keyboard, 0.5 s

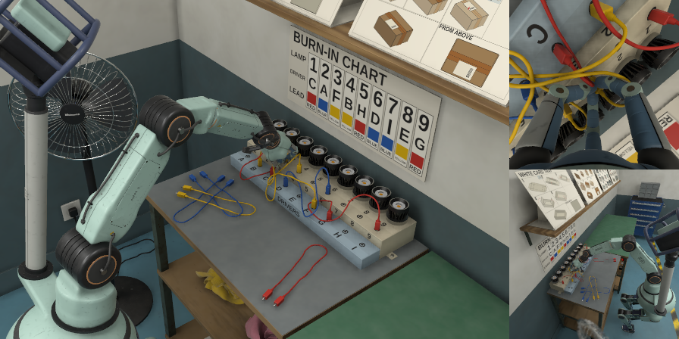R 96 1061 1592, 31 76 57, 39 -65 65, 3, tips 0 -4 143, 12 4 146, -12 4 146. Base. Camera 1161, 0 57 82, 100 0 0

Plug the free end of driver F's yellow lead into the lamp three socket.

> d3 f14 s1 q13 z6
